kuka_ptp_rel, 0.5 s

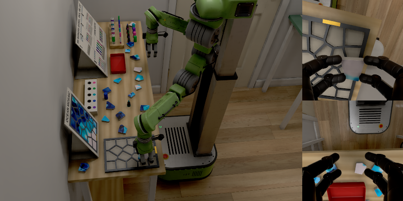R joints -3 -53 41 128 114 155 27, 236 -189 121, 0 0 -100, 0 100 0, 48, tips 18 -32 147, 18 32 147, -18 32 147, -18 -31 147. L joints 47 -25 74 49 138 121 13, 343 481 65, 0 1 -100, -20 98 1, 36, tips 18 26 130, 18 -26 130, -18 -20 130, -18 20 130. Torso joints 761. Base. Camera 443 1218 1302, -11 -65 -75, -99 11 4

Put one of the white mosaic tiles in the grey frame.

R: PTP_REL {A1 0.03, A2 0.61, A3 -0.88, A4 0.45, A5 -0.43, A6 0.49, A7 -0.46}
R: GRIP(48.2)
L: PTP_REL {A1 0.61, A2 2.60, A3 -5.88, A4 -2.62, A5 5.11, A6 -8.25, A7 5.75}
L: GRIP(20.6)
L: SET_middle({middle_x 0.0, middle_y 0.0, middle_z 0.9})
